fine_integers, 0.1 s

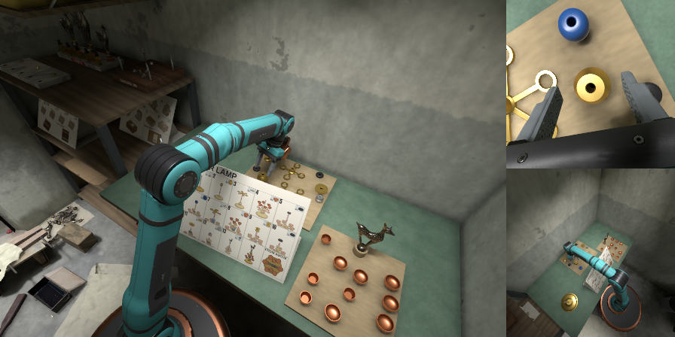R 706 -245 80, -32 23 -92, 58 82 0, 67. Camera -76 -372 805, 72 16 -67, 24 -97 2
70590,-24480,7994,-8357,-26249,-1699,6691

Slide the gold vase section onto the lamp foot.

70480,-24676,5246,-8469,-26203,-1731,6691
